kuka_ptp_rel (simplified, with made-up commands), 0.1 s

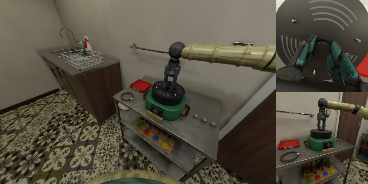R joints 121 40 72 105 113 87 -89, 698 -124 178, -1 0 -100, 50 87 0, 37. Torso joints 466. Camera 137 11 529, 79 11 -60, 14 -99 0

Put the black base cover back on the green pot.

PTP_REL {A1 -0.03, A2 -0.06, A3 -0.01, A4 -0.07, A5 0.00, A6 -0.02, A7 -0.02}
GRIP(1.4)
